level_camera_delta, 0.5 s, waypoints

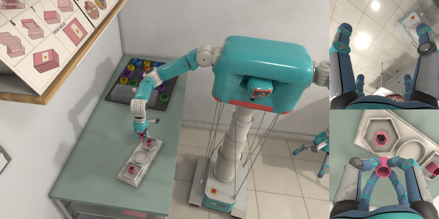R -113 959 794, 1 100 0, -65 1 -76, 23, tips 0 -18 122, 16 0 122, 0 18 122, -20 0 123. L 559 705 483, 0 100 0, -96 0 29, 126, tips 0 73 123, 73 0 123, 0 -73 123, -73 0 123. Base. Camera 1929, 1 69 72, 100 -1 0

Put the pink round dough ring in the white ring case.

R494525424499500500485t500509496i487500494m501488495r516500493 L500500500500500500500 B500500500
